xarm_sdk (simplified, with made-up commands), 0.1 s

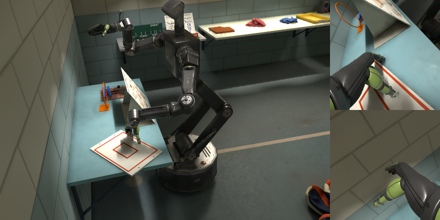R 540 -157 1254, 74 62 -27, 67 -73 17, 96, tips 15 -12 123, 21 106 124, 4 106 125, -13 107 122, -28 104 102. L 430 333 726, -1 9 -100, -12 99 9, 96, tips 14 12 123, 24 -106 124, 5 -107 125, -9 -40 66, -21 -39 59. Base. Camera 586 1723 1724, -21 -84 -51, -96 28 -6
right.set_servo_cartesian([539.9, -156.7, 1254.0, 147.5, -71.7, 73.7])
right.set_gripper_position(850)
right.move_thumb(14.9, -12.0, 123.1)
right.move_index(21.1, 105.6, 124.2)
right.move_middle(3.9, 106.3, 125.3)
right.move_ring(-12.5, 106.7, 121.6)
right.move_little(-28.1, 104.4, 102.2)
left.set_servo_cartesian([430.1, 332.6, 726.1, 174.7, 0.1, -173.0])
left.set_gripper_position(850)
left.move_thumb(14.4, 12.3, 122.7)
left.move_index(23.7, -105.9, 124.2)
left.move_middle(5.0, -106.6, 125.3)
left.move_ring(-9.5, -39.8, 65.8)
left.move_little(-21.0, -39.0, 59.3)
base.move(0.0, 0.0, 0.0)

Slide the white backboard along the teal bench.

right.set_servo_cartesian([539.4, -156.8, 1254.1, 147.2, -71.7, 73.9])
left.set_servo_cartesian([414.9, 335.4, 725.9, 174.7, 0.1, -172.5])
left.move_thumb(20.3, 12.7, 122.8)
left.move_index(23.7, -106.0, 124.5)
left.move_middle(4.3, -106.2, 125.4)
left.move_ring(-9.5, -39.7, 65.8)
left.move_little(-21.6, -38.8, 59.5)
